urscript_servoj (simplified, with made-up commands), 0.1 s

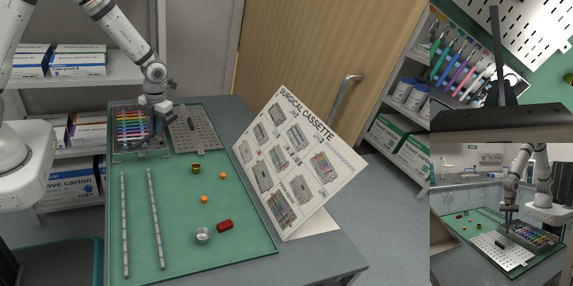R joints -10 26 117 0 36 -34, 514 83 85, 0 -1 -100, 71 -71 0, 11. Torso joints 533. Base. Camera 436 -720 640, 29 75 -60, 95 -29 10
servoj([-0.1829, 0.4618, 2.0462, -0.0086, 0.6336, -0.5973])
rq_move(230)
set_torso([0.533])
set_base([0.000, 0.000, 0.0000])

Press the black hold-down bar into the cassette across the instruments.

servoj([-0.2481, 0.4441, 2.0770, -0.0025, 0.6244, -0.7029])
rq_move(255)
set_base([0.000, 0.000, -0.0001])
